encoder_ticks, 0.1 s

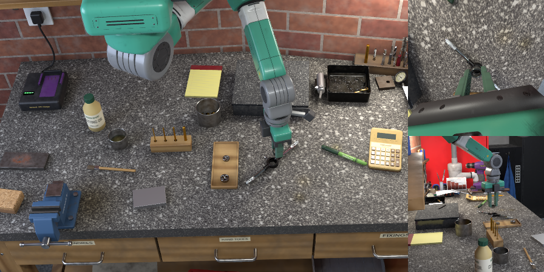R joints -61 96 129 129 -68 -57 -85, 316 44 60, 0 1 -100, 22 -97 0, 24. Torso joints 458. Base. Camera 248 -1108 1372, -8 68 -73, 100 3 -8
1353,3142,3516,3514,1275,1405,1077,24,458,0,0,2048

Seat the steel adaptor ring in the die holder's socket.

1335,3118,3542,3554,1422,1387,988,7,458,0,0,2048
